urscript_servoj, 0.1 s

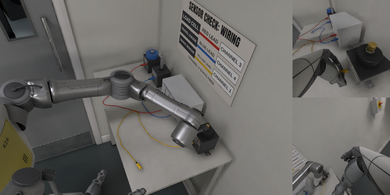R joints -39 146 69 144 -130 58 3, 470 -81 328, 45 74 -50, 84 -55 -5, 104, tips 9 -10 133, 25 112 135, 7 113 135, -11 113 131. L joints 73 36 -64 65 -128 102 -22, 746 200 47, 42 -9 -91, 32 -92 24, 0, tips 18 -41 122, 20 -62 123, 7 -49 68, -11 -46 60. Torso joints 703. Camera 525 -321 894, 4 70 -71, 100 -6 0
servoj([-0.6810, 2.5559, 1.2050, 2.5085, -2.2625, 1.0155, 0.0439]) # right
rq_move(0) # right
set_thumb([0.009, -0.010, 0.133]) # right
set_index([0.025, 0.112, 0.135]) # right
set_middle([0.007, 0.113, 0.135]) # right
set_ring([-0.011, 0.113, 0.131]) # right
servoj([1.2770, 0.6258, -1.1220, 1.1399, -2.2291, 1.7778, -0.3817]) # left
rq_move(255) # left
set_thumb([0.018, -0.041, 0.122]) # left
set_index([0.020, -0.062, 0.123]) # left
set_middle([0.007, -0.049, 0.068]) # left
set_ring([-0.011, -0.046, 0.060]) # left
set_torso([0.703])

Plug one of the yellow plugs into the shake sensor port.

servoj([1.2815, 0.6225, -1.1220, 1.1203, -2.2324, 1.7669, -0.3937]) # left
set_thumb([0.020, -0.060, 0.114]) # left
set_index([0.022, -0.044, 0.113]) # left
